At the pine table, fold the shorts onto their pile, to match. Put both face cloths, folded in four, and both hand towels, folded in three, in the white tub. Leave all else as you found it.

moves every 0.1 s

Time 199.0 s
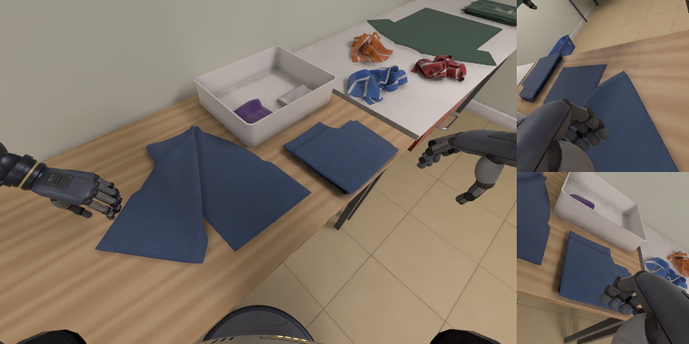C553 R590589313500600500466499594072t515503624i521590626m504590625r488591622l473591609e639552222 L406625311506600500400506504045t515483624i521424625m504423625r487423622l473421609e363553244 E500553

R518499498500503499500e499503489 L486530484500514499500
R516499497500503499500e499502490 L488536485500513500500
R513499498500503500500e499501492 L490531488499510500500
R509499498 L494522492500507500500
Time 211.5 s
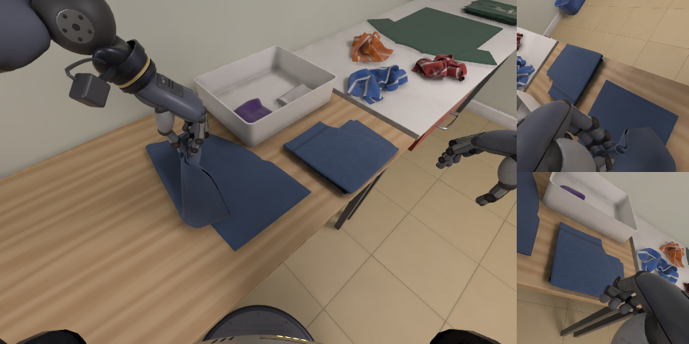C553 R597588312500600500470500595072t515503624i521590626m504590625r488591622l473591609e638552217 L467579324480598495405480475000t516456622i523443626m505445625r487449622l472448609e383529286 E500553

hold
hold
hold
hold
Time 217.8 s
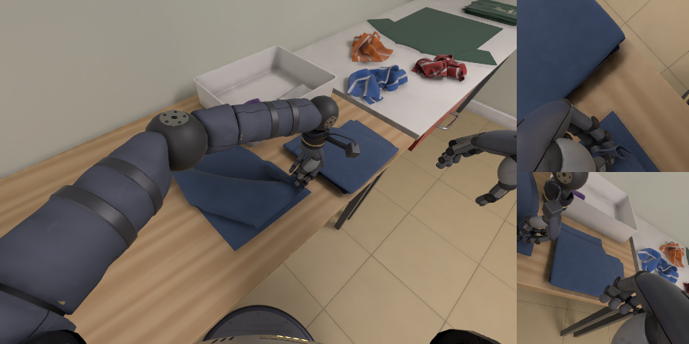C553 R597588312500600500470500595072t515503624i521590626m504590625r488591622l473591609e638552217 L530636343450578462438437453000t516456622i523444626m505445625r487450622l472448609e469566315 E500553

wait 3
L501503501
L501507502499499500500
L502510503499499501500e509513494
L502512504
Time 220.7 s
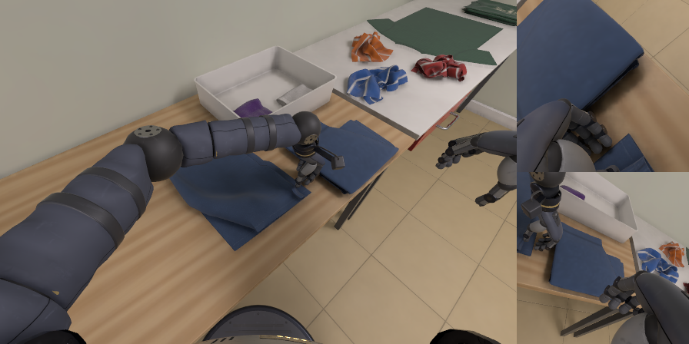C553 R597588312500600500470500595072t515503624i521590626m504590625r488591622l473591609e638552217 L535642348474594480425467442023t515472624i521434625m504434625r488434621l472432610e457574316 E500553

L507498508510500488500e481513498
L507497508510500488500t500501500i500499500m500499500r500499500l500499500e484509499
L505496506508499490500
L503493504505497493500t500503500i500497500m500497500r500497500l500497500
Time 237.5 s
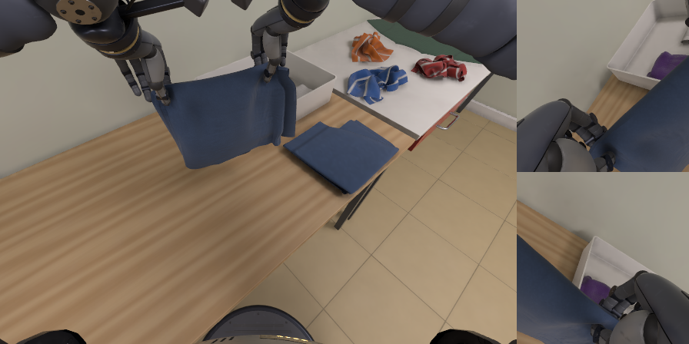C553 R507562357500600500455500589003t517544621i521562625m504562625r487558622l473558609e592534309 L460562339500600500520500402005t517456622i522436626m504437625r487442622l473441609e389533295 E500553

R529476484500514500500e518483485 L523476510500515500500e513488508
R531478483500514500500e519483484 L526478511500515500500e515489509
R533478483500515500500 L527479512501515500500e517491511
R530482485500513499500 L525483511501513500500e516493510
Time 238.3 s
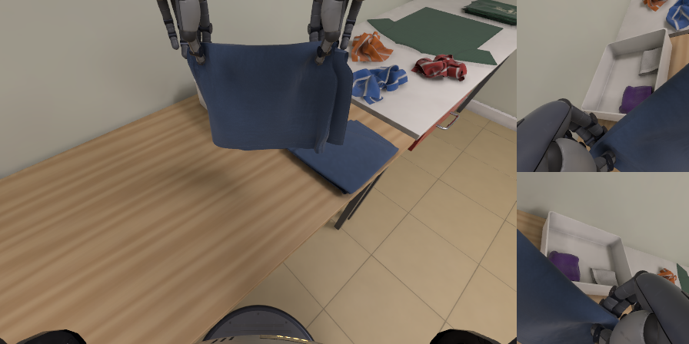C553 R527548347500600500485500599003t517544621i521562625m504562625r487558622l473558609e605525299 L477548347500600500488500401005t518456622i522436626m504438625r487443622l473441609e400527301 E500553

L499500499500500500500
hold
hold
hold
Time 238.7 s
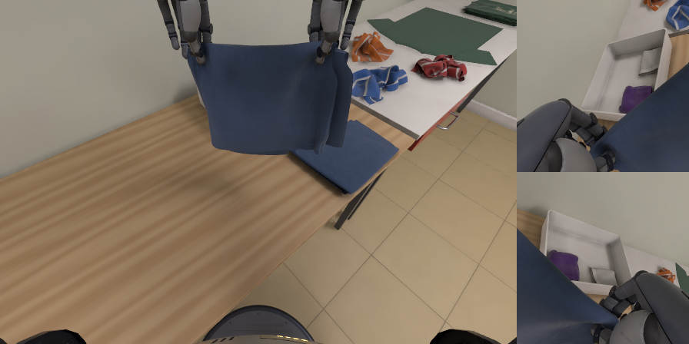C553 R527548347501600500486500599003t517544621i521562625m504562625r487558622l473558609e604525299 L477548347500600500488500401005t518456622i522436626m504438625r487443622l473441609e400527301 E500553

hold
hold
hold
hold
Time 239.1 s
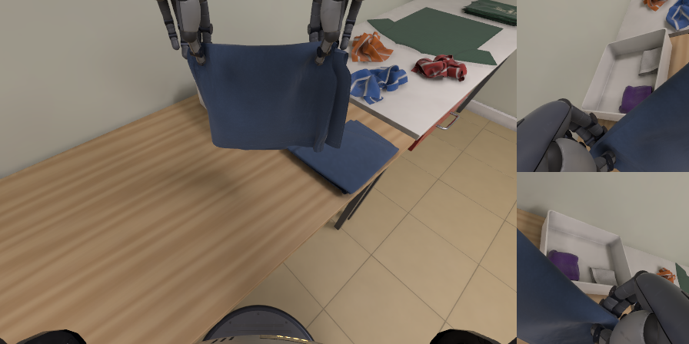C553 R527548347501600500486500599003t517544621i521562625m504562625r487558622l473558609e604525299 L477548347500600500488500401005t518456622i522436626m504438625r487443622l473441609e400527301 E500553

hold
hold
hold
hold
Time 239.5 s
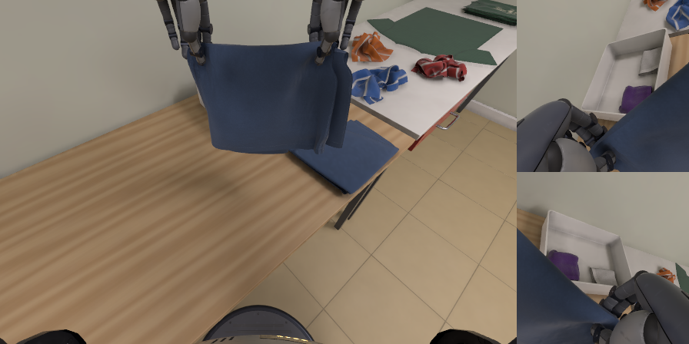C553 R527548347501600500486500599003t517544621i521562625m504562625r487558622l473558609e604525299 L477548347500600500488500401005t518456622i522436626m504438625r487443622l473441609e400527301 E500553

hold
hold
hold
hold
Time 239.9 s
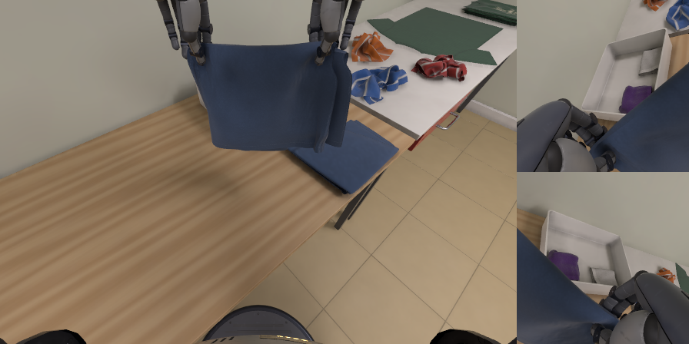C553 R527548347501600500486500599003t517544621i521562625m504562625r487558622l473558609e604525299 L477548347500600500488500401005t518456622i522436626m504438625r487443622l473441609e400527301 E500553

hold
hold
hold
hold
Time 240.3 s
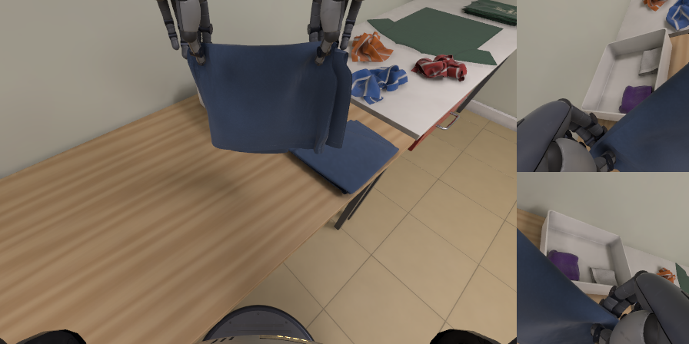C553 R527548347501600500486500599003t517544621i521562625m504562625r487558622l473558609e604525299 L477548347500600500488500401005t518456622i522436626m504438625r487443622l473441609e400527301 E500553

B500500499
B500500495
B500500487
B500500477
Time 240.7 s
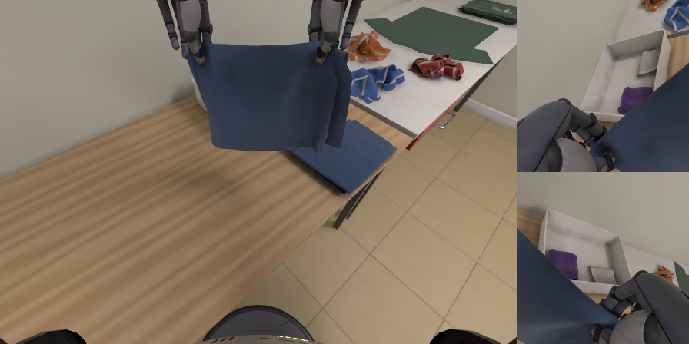C553 R527548347501600500486500599003t517544621i521562625m504562625r487558622l473558609e605525299 L477548347500600500488500401005t518456622i522436626m504438625r487443622l473441609e401527301 E500553

R502499499 B500500467
B500500459
R502499499 L502499500 B500500452
B500500445
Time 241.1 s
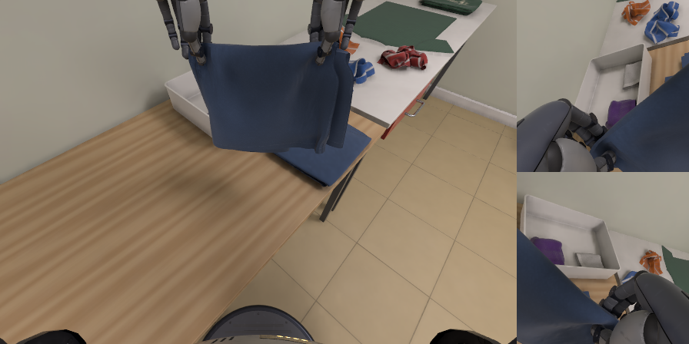C553 R527548347501600500486500599003t517544621i521562625m504562625r487558622l473558609e606525297 L477548347500600500488500401004t519456622i522436626m504438625r487443622l473441609e402527303 E500553

R501499499 B501500439
B501500433
L501500499 B501500428
B501500423
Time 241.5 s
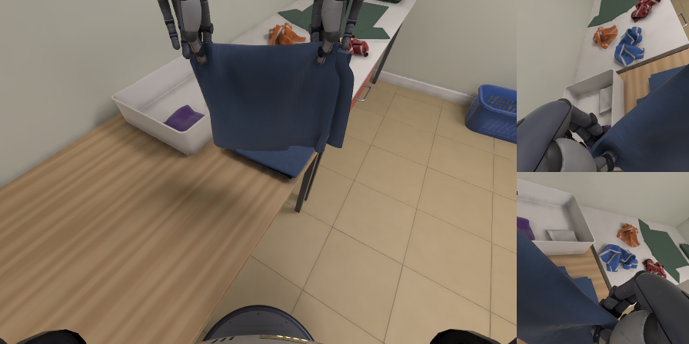C553 R528548347501600500486500599003t517544621i521562625m504562625r487558622l473558609e605525298 L477548347500600500488500401004t519456622i522436626m504438625r487443622l473441609e401527301 E500553

L501499499 B501500421
R501500499 L501499499500501500500 B501500419
L500499499 B501500418
Lr500501500 B501500418
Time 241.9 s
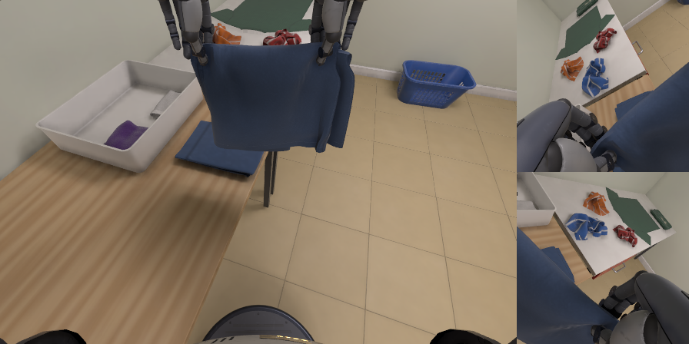C553 R528549347501600500486500599003t517544621i521562625m504562625r487558622l473558609e605525299 L477548347500600500487500401004t519456622i522436626m504438625r487443622l473441609e400527301 E500553

Rr501498500 B501500419
B501500421
B501500424
B501500428
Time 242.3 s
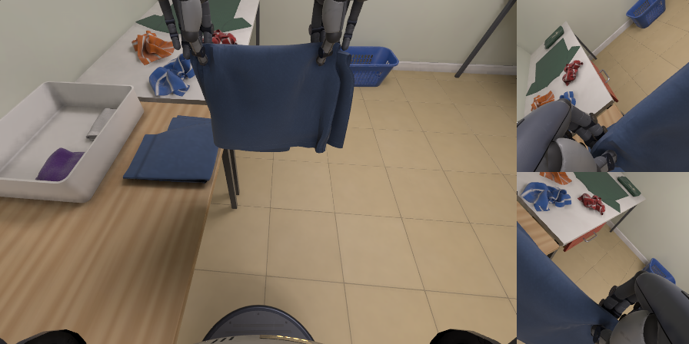C553 R528549347500600500486500599003t517544621i521562625m504562625r488557622l473558609e605525299 L477548347500600500487500401004t520456622i522436626m504438625r487444622l473441609e400527301 E500553

B501501433
B501501439
B501501446
B501501454
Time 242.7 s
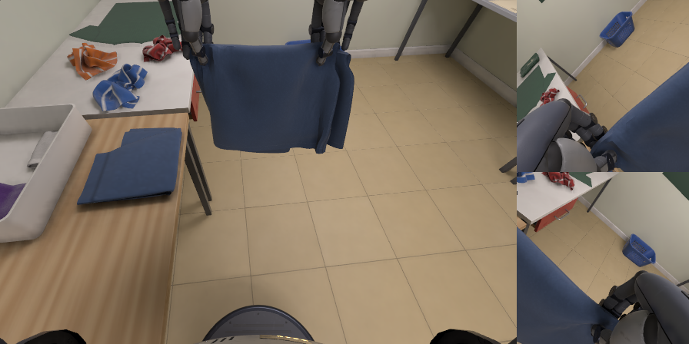C553 R528549347500600500486500599003t517544621i520562625m504562625r488557622l473558609e605525299 L477548347500600500487500401004t520456622i522436626m504438625r488444622l473441609e400527301 E500553

R498499500 B501501461
L498499499 B501501469
B500501478
Li498520493 B500501487
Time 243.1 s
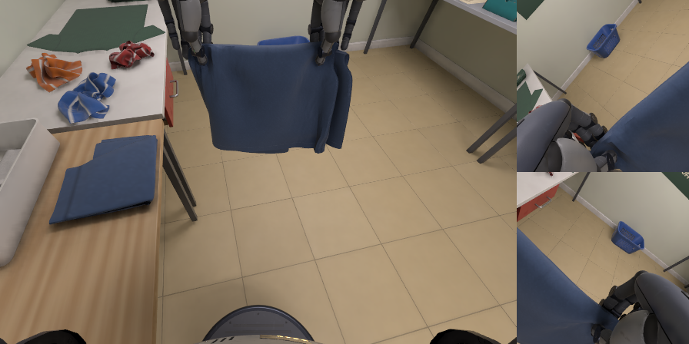C553 R527548347500600500486500599003t517544621i520562625m504562625r488557622l473558609e605525298 L477548347500600500487500401004t520456622i522436626m504438625r488444622l473441609e401527302 E500553

R499499499 L498499499 B501501496
B505501500
L498500500500499500500l500501500 B511501500
L499501502 B518501498
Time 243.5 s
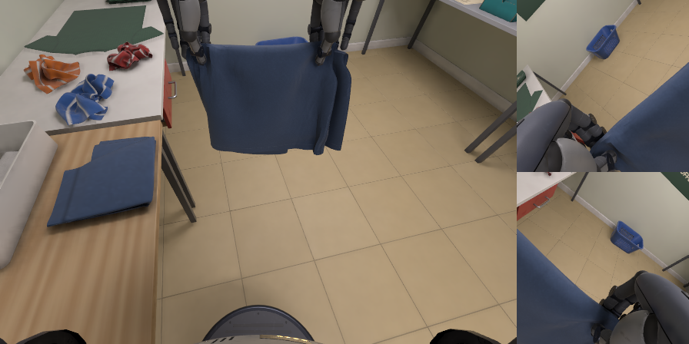C553 R527548347501600500485500599003t517544621i521562625m504562625r488557622l473558609e604525300 L477548347500600500488500401004t520456622i520436626m504439625r488444622l473441609e400527302 E500553

L500501503500500500500 B525500494
B531500491
B537500489
B543499490
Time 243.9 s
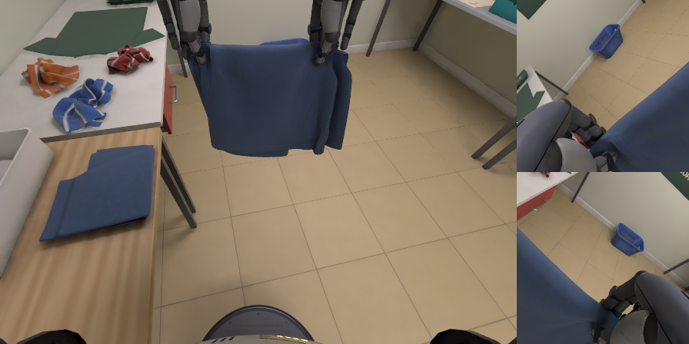C553 R527548347501600500485500599003t517544621i521562625m504562625r488557622l473558609e604525299 L477548347500600500488500401004t520456622i520436626m504439625r488444622l473442609e400527302 E500553

B548499489
B553499491
B558498492
B562498492
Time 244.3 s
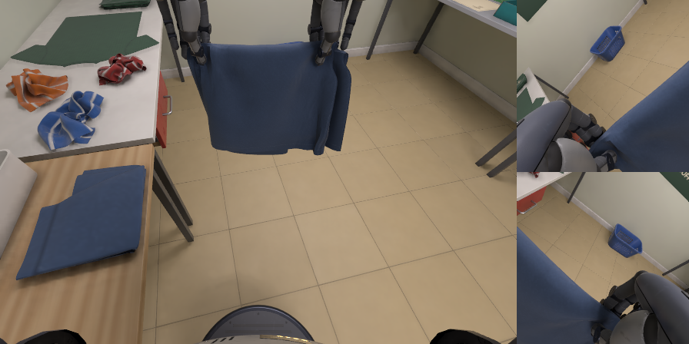C553 R527548347501600500486500599003t517544621i521562625m504562625r488557622l473558609e605525299 L477548347500600500488500401004t520456622i520436626m504439625r487444622l473442609e400527302 E500553

R500500501 B565498495
B568498497
L500500500 B570498498
B571498499
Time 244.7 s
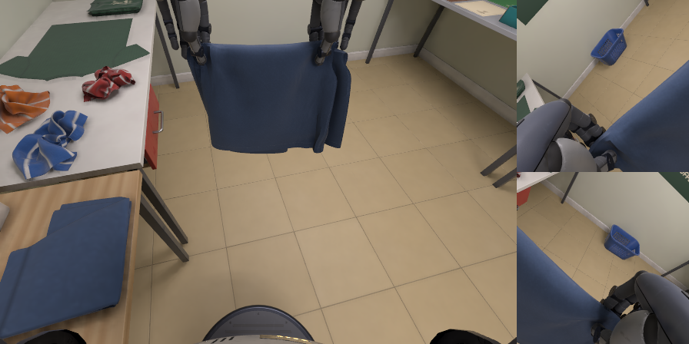C553 R527548347501600500486500599003t517544621i521562625m504562625r488557622l473558609e604525299 L477548347500600500488500401004t520456622i520436626m504439625r488444622l473442609e400527301 E500553

B572498501
B573498502
B573499503
B571499503
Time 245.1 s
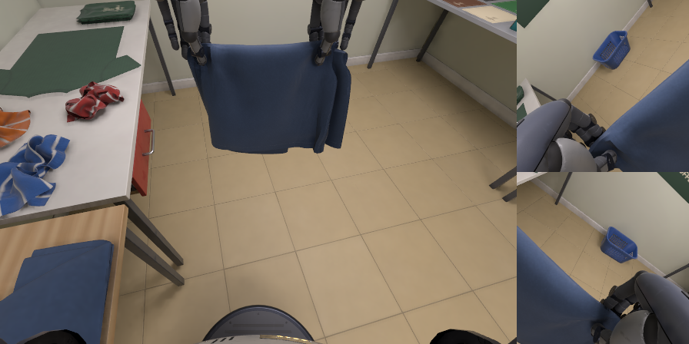C553 R527548347501600500486500599003t517544621i521562625m504562625r488557622l473558609e604525299 L477548347500600500488500401004t520456622i520436626m504439625r488444622l473442609e400527301 E500553

B569499502
B567499502
B564499503
B560499503
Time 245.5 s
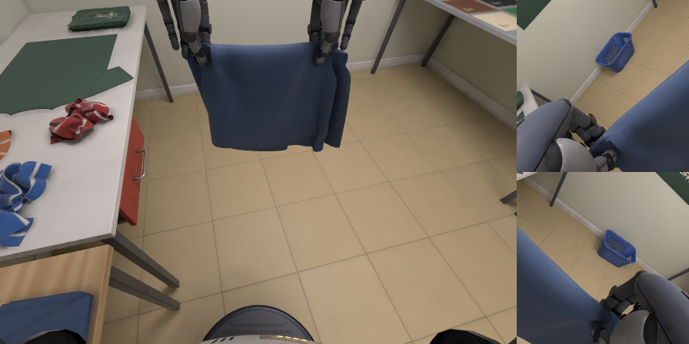C553 R527549347501600500486500599003t517544621i521562625m504562625r488557622l473558609e604525302 L477548347500600500488500401004t520456622i520436626m504439625r488444622l473442609e400527304 E500553

B556499502
B552499502
B547499502
B541500503
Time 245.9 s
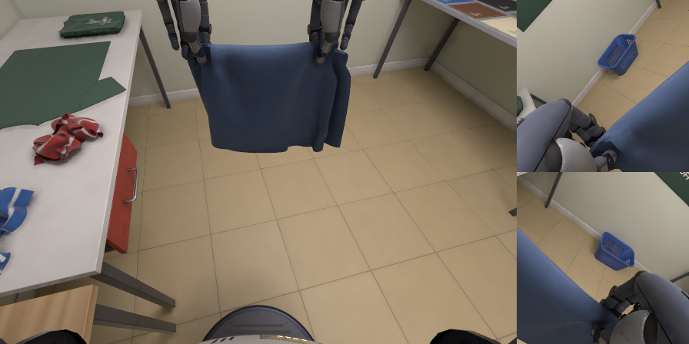C553 R527549347501600500486500599003t517544621i521562625m504562625r488557622l473558609e604525299 L477549347500600500488500401004t520456622i520436626m504439625r487444622l473442609e400527301 E500553

B535500503
B529500502
B523500501
B516500502
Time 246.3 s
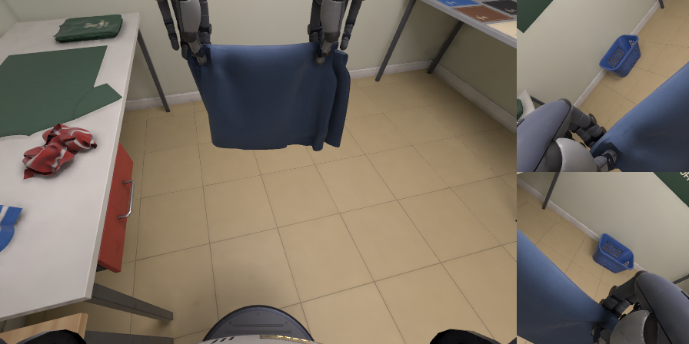C553 R527549347501600500486500599003t517544621i521562625m504562625r488557622l473558609e604525298 L477549347500600500488500401004t520456622i520436626m504439625r488444622l473442609e400527301 E500553

B509500501
B503500501
B500500503
B499500508
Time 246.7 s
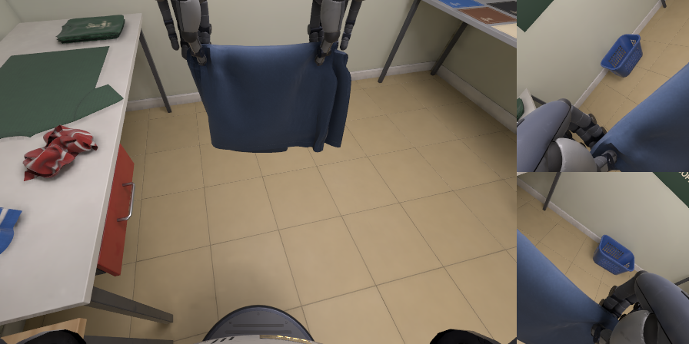C553 R527548347501600500485500599003t517544621i521562625m504562625r488557622l473558609e604525299 L477548347500600500488500401004t520456622i520436626m504439625r488444622l473442609e400527301 E500553

B500500515
B500500521
L498500501 B500500528
B500500534
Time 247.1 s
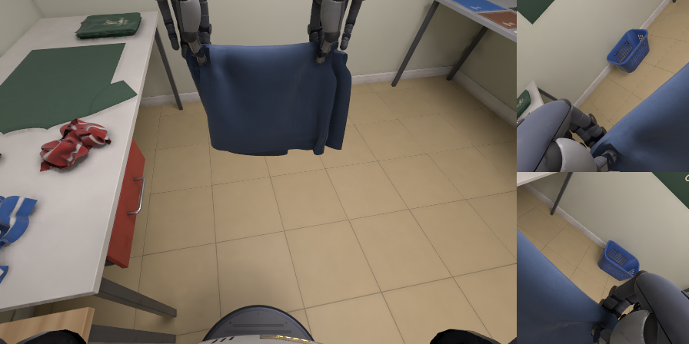C553 R527549347500600500486500599003t517544621i521562625m504562625r488557622l473558609e604525299 L477548347500600500488500401004t519456622i520436626m504439625r488444622l473442609e400527301 E500553

B500500540
R499499499 B500500545
R499499500 Lm500507497 B500500551
R499499500 L499500500 B500500556
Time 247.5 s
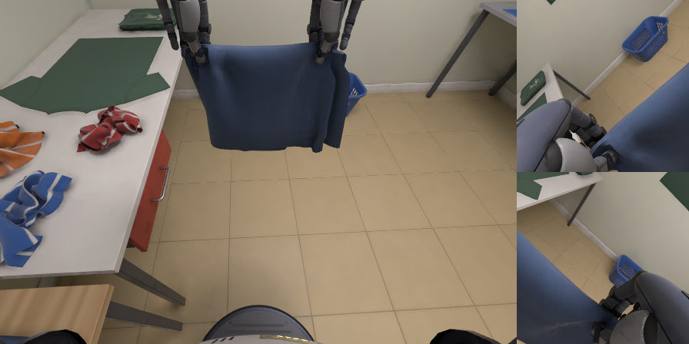C553 R527548347500600500486500599003t517544621i520562625m504562625r488557622l473558609e604525299 L477548347500600500488500401004t519456622i520436626m504439625r488444622l473442609e400527301 E500553

B500500560
Lt500478489 B500500564
L499499498 B500500568
B500500572
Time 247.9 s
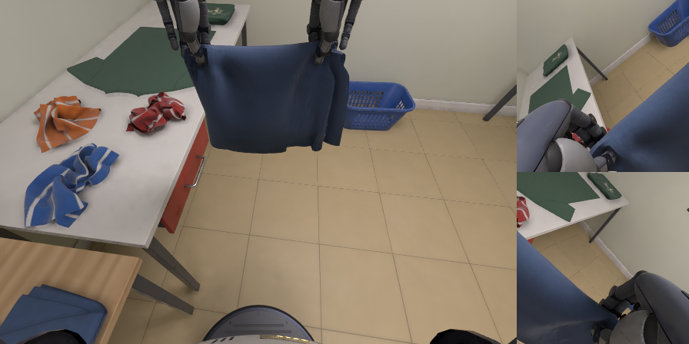C553 R527548347501600500486500599003t517544621i520562625m504562625r488557622l473558609e602525302 L476549347500600500488500401004t518456622i520436626m504439625r487444622l473442609e398527298 E500553

L499499499 B501499575
B501499578
R499499500 B500499580
B500499582
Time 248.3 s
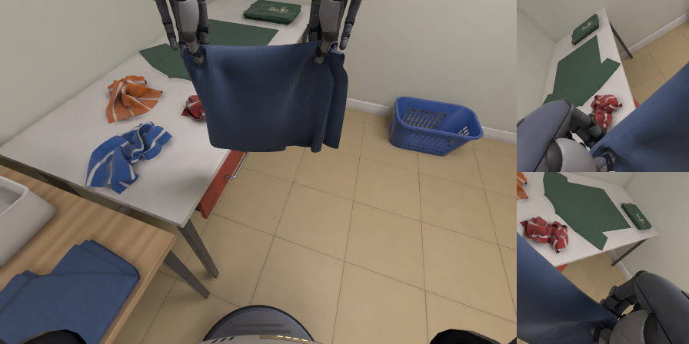C553 R527548347501600500486500599003t517544621i520562625m504561625r488557622l473558609e604525299 L476549346500600500488500401004t518456622i520437626m504439625r487444622l473442609e400527301 E500553

B500499584
B500499585
L500499500500499500500 B500499586
Lr500501500 B501499586
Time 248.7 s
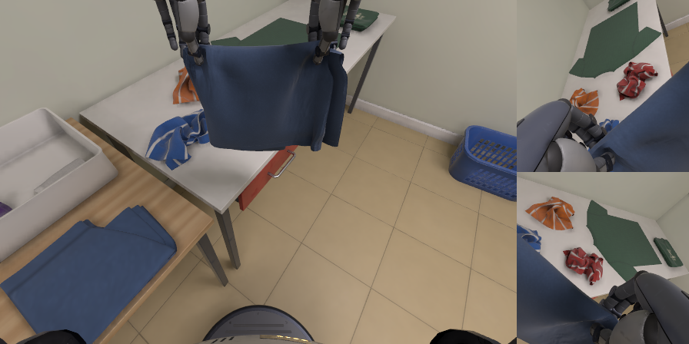C553 R527548347501600500486500599003t518544621i520562625m504561625r488557622l473558609e604525299 L476548347500600500488500401004t517456622i520437626m504438625r487443622l473442609e400527301 E500553

L500499499 B501499586
B501499585
B500499584
B500499583
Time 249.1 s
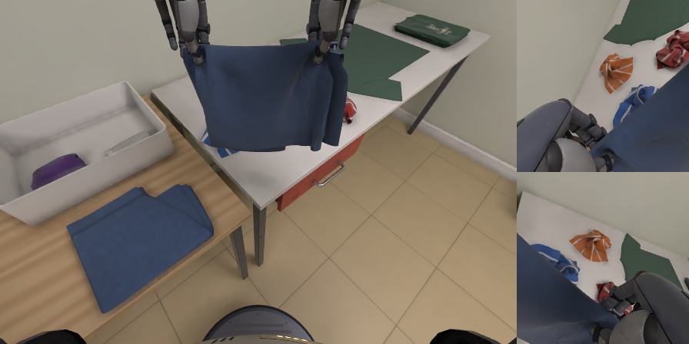C553 R527548347501600500486500599003t518544621i520562625m504561625r488557622l473558609e601525302 L476548347500600500489500401004t516456622i520437626m504438625r487443622l473442609e397527297 E500553

B501499581
B501499578
B501499576
B501499572
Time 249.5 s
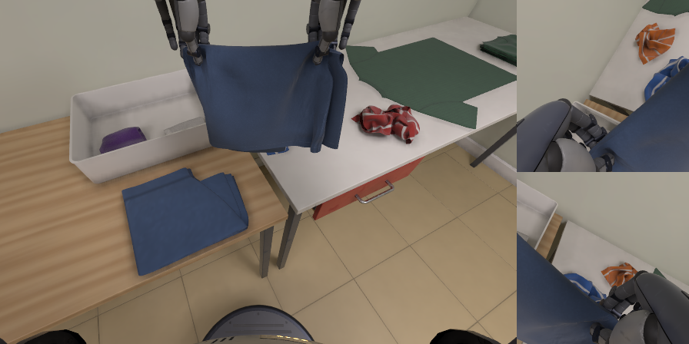C553 R527548347501600500486500599003t518544621i520562625m504561624r488557622l473558609e602525302 L476548347500600500489500401004t516456622i520437626m504438625r487443622l473442609e398527298 E500553

B501499569
B500499565
B501499560
B501499555
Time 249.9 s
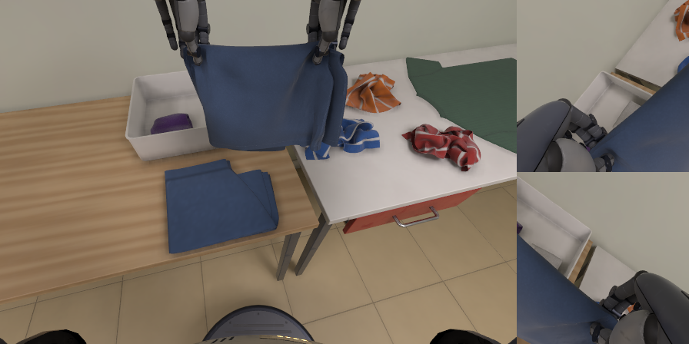C553 R527548347501600500486500599003t519544621i520562625m504561624r488557622l473558609e604525299 L476548347500600500488500401004t515457622i520437626m504438625r487443622l473442609e400527301 E500553

R502500499 B501499551
L501500500 B500499546
B501499540
B501499535
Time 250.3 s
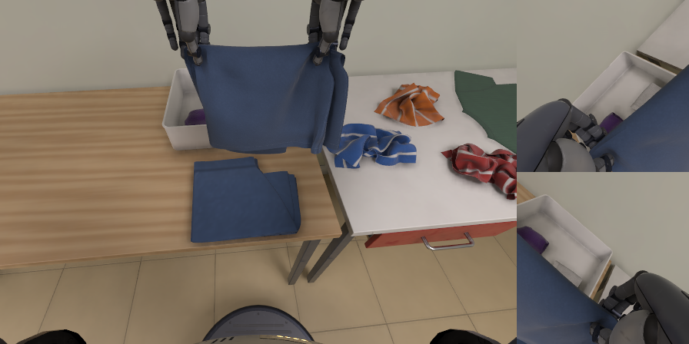C553 R527548347501600500486500599003t519544621i520562625m504561624r488557622l473558609e604525299 L476548347500600500488500401004t515457622i520437626m504438625r487443622l473442609e400527301 E500553

B501499530
L501500500 B500499524
R501499500 B500499517
R502499499 L502499499 B501499510
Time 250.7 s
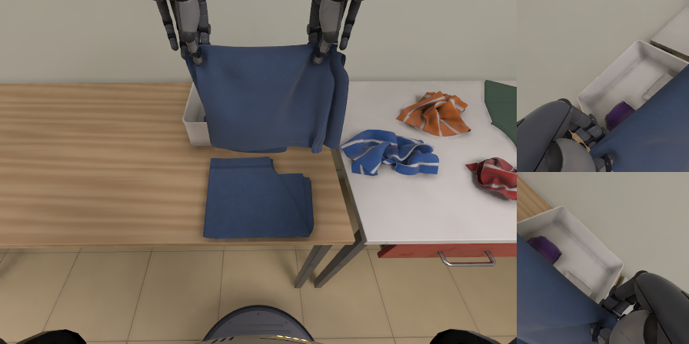C553 R527548347501600500486500599003t519544621i520562625m504561624r488557622l473558609e604525299 L476549347500600500489500401004t515457622i520437626m504438625r487443622l473442609e400527301 E500553

B501499504
hold
hold
L499499499500501500500
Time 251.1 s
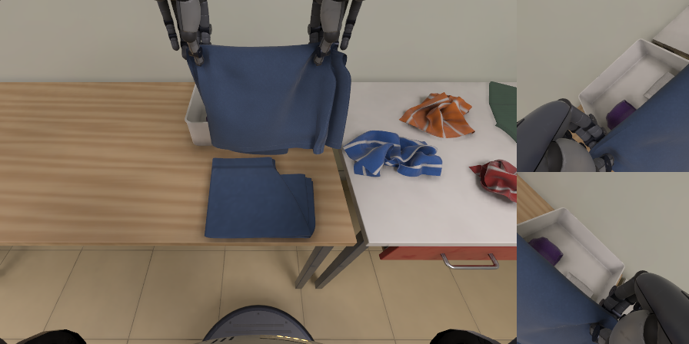C553 R527549347501600500486500599003t519544621i520562625m504561624r488557622l473558609e604525299 L477548347500600500488500401004t515457622i520437626m504438625r487443622l473442609e400527301 E500553

hold
hold
hold
B500500500
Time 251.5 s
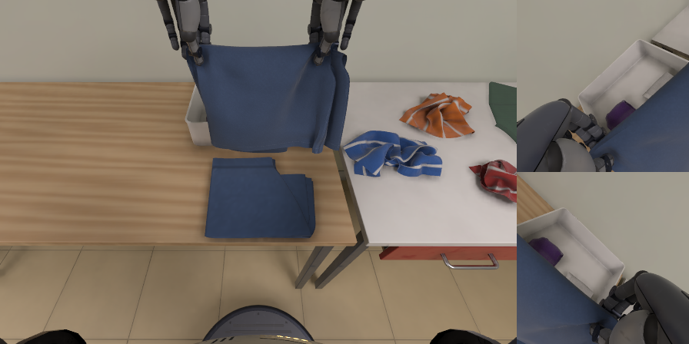C553 R527548347501600500486500599003t519544621i520562625m504561624r488557622l473558609e604525299 L477548347500600500487500401004t515457622i520437626m504438625r487443622l473442609e400527301 E500553

hold
hold
hold
hold
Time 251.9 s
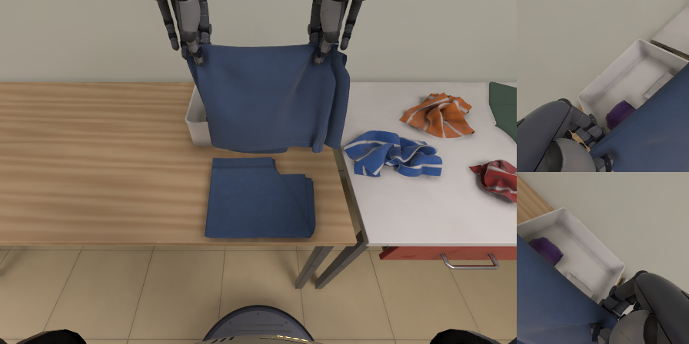C553 R527548347501600500486500599003t519544621i520562625m504561624r488557622l473558609e604525299 L477548347500600500488500401004t515457622i520437626m504438625r487443622l473442609e400527301 E500553

hold
hold
hold
hold
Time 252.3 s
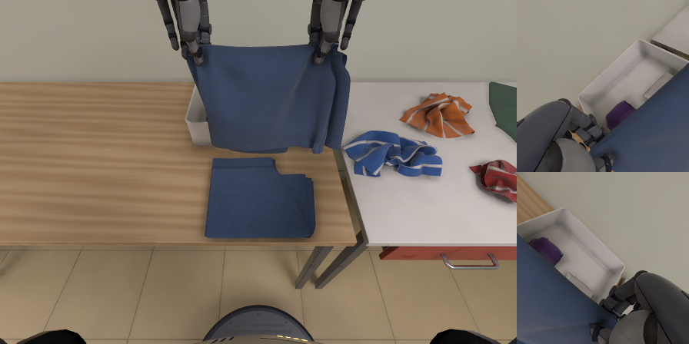C553 R527548347501600500486500599003t519544621i520562625m504561624r488557622l473558609e604525299 L477548347500600500488500401004t515457622i520437626m504438625r487443622l473442609e400527301 E500553

hold
hold
R498500507 L498500506
R497502514501500500500 L497502514501500500500
R495505522502499500500 L495505522502499500500
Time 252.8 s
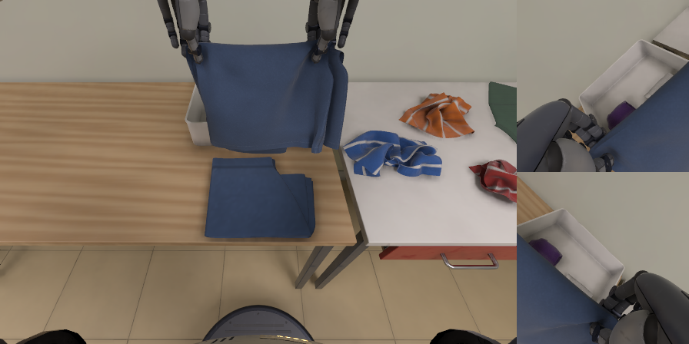C553 R527549349501600500486500599003t519544621i520562625m504561624r488557622l473558609e603526300 L476548349500600500488500401004t515457622i520437626m504438625r487443622l473442609e400528302 E500553

R494508526503499500500 L494508525503499500500
R494510527503499500500 L493510525503499500500
R494511525503499501500 L494511524503499500500
R495512522503499501500 L495512522503499500500
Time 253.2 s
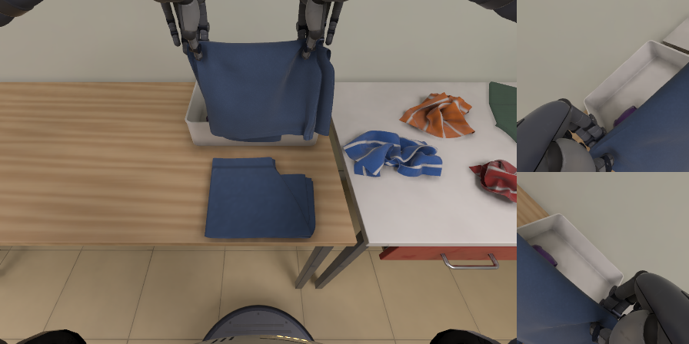C553 R524553361500600504484496599003t519545621i520562625m504561624r488557622l473558609e600529304 L473553360500600504489504401004t515457622i520437626m504438625r487443622l473442609e400531303 E500553

R496513520503499500500 L495513520503499500500
R496515519503500500500 L496514518503499500500
R496516518503500501500e495507505 L496516516504499500500
R496519517504499501500e497508504 L496519515504499500500
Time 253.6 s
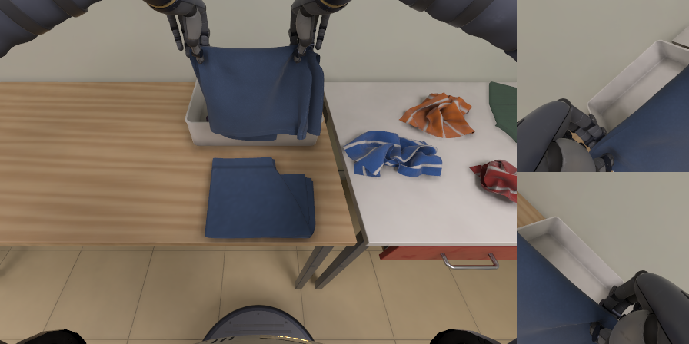C553 R522559369500600508483493598002t519545621i520562625m504561624r488557622l473558609e597533306 L472559368500600508490507401004t515457622i520437626m504438625r487443622l473442609e400536304 E500553

R497522516504499500500 L496522515504500500500
R498525513504500500500 L497525512504500500500e497510500
R498525509504500500500 L498526509504499500500
R500526502505500500500 L499525502505499500500
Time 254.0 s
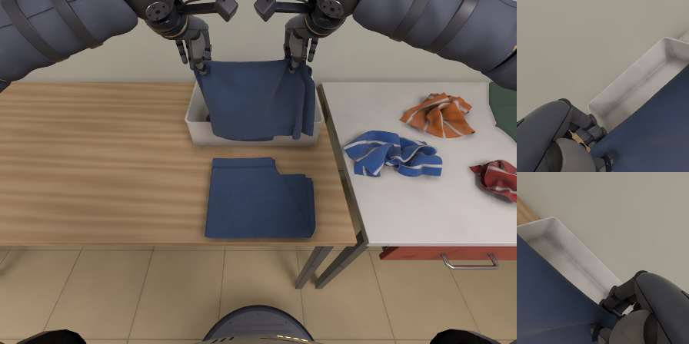C553 R521570376500599514482487597002t519545621i520562625m504561624r488557622l473558609e597538308 L470570375499599514491514401004t515457622i520437626m504438625r487443622l473442609e399541304 E500553

R500525495506500501500 L500525495506500500500
R500525489507500501500 L500525489507500500500
R500525485507500500500 L500525485507500500500
R500524484507500500500e510511495 L500524483506500500500
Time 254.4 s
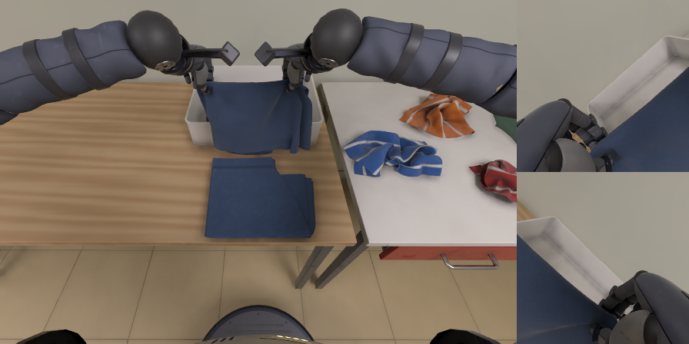C553 R521580374499598522482478596002t519545621i520562625m504561624r488557622l473558609e601545307 L470580372499598522491522403004t515457622i520437626m504438625r487443622l473442609e395548302 E500553

R501523483506500500500 L500523483506500500500
R501522482505500500500 L500522482506500500500
R501520481505500500500e504508497 L501520481505500500500e493510495
R501515484504500500500e506510497 L501515484504500500500e495507496
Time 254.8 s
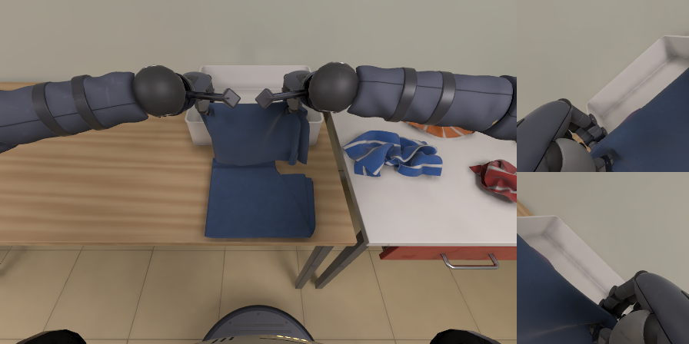C553 R521590367499595530482470594002t519545621i520562625m504561624r488557622l473558609e604549305 L470590365499595531491530405004t515456622i520437626m504438625r487443622l473442609e391553299 E500553

R500509488503500500500 L500510488503500500500e497504497
R500505494 L500506494e500504499
Le500501500
hold
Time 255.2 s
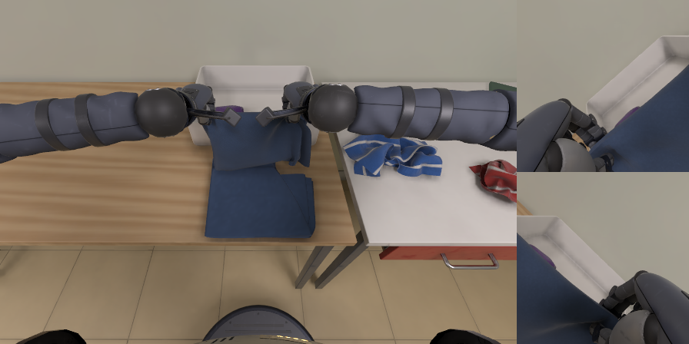C553 R521594363499594534482466592002t519545621i520562625m504561624r488557622l473558609e605552304 L471594361499594534491534406004t515456622i520437626m504438625r487443622l473442609e390555299 E500553

hold
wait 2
R501500499
hold
hold
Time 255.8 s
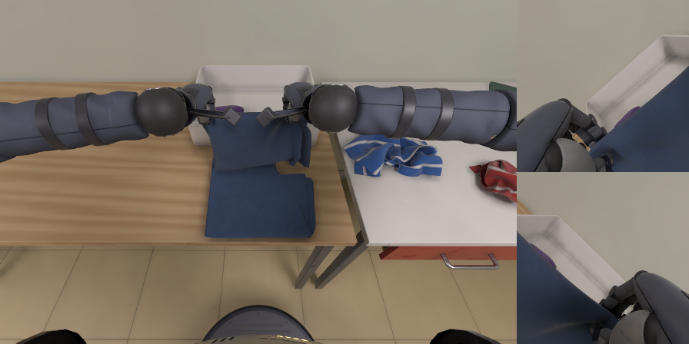C553 R521594363499594534482467593002t519545621i520562625m504561624r488557622l473558609e605552304 L471594361499594534491534406004t515456622i520437626m504438625r487443622l473442609e390555299 E500553

hold
hold
R500501493502500500500 L500502493502500500500
R500504487503500500500 L500505486503499501500
R500508480504500500500 L500508479504499501500
